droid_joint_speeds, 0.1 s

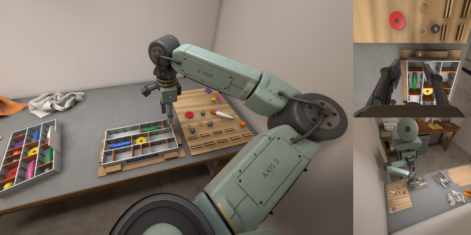R joints 74 105 -71 117 -67 99 -42, 614 -80 880, 0 1 -100, -100 -1 0, 54. Torso joints 531. Base. Head -14 46. Camera 234 -19 1261, 67 -17 -72, -24 -97 0

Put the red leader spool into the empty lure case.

[0.18, -0.12, -0.11, -0.48, -0.24, 0.12, -0.70, 0.55, 0.001, 0.000, 0.000, 0.00, 0.00, 0.00]
